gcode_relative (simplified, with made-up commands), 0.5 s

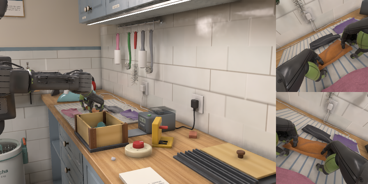R 569 156 30, 3 28 -96, 99 -15 -1, 22, tips 15 22 124, 15 74 125, 7 44 74, -10 40 66, -21 39 59. L 574 275 30, -6 -27 -96, -99 16 2, 13, tips 15 -27 124, 15 -66 125, 6 -43 74, -10 -40 66, -22 -39 59. Base. Camera -85 -1236 406, 56 81 -17, 82 -57 -1

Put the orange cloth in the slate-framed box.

T1 G91 G1 X6.6 Y-0.9 Z0.6 A0.0 B0.0 C0.0 S11.3
T1 M100 (thumb) -0.2 7.3 0.3
T1 M100 (index) 0.9 -13.8 0.0
T1 M100 (middle) -1.0 0.0 0.5
T1 M100 (ring) 0.0 0.1 0.9
T1 M100 (little) -0.2 0.0 1.7
T2 G91 G1 X3.8 Y-0.5 Z-0.9 A0.0 B0.0 C0.0 S5.8
T2 M100 (thumb) 0.6 -3.0 -0.4
T2 M100 (index) 1.0 5.1 -1.3
T2 M100 (middle) 0.2 -0.2 -0.2
T2 M100 (ring) 0.1 -0.3 0.1
T2 M100 (little) 0.8 -0.1 0.1
